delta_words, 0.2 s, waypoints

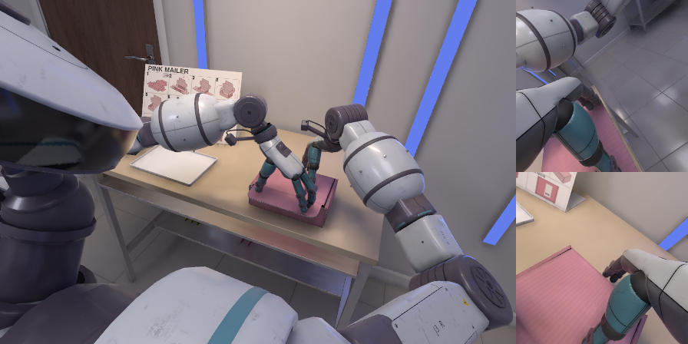R 180 560 771, -20 96 -19, 6 21 98, 119, tips 22 -11 152, 30 130 154, 6 130 155. L 87 533 638, 0 100 2, -87 -1 49, 119, tips 21 14 152, 30 -129 153, 6 -131 154. Base. Camera 1445, 2 58 82, 100 -4 0

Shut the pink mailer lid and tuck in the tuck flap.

R left 1 down 1 near 4 tipaway 0 close 2t501504501i500500500m500499500 L left 4 down 14 near 10 ccw 3 close 1t500500500m500501500 B500500500
